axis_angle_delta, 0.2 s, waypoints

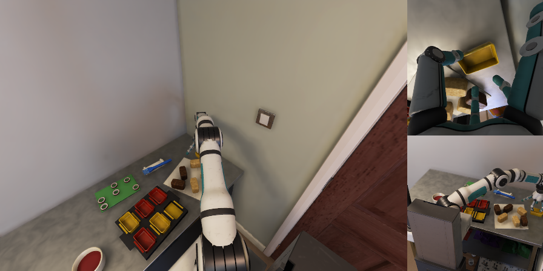R 610 -472 78, 0 0 -100, -99 -16 0, 80, tips 0 -48 146, 113 -36 129, 28 39 146, -28 39 146, -113 -36 129. Base. Camera 4 122 866, 55 -56 -62, -71 -70 0

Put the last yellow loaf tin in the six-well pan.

position: 0.0 -0.2 -0.2; rotation: 0.10 -0.30 0.95 0.7; gripper: 8.0; thumb: 0.0 0.1 0.0; index: 0.0 0.0 0.0; middle: 0.0 0.0 0.0; ring: 0.0 0.0 0.0; little: 0.0 0.0 0.0
base: 0.0 0.1 0.0
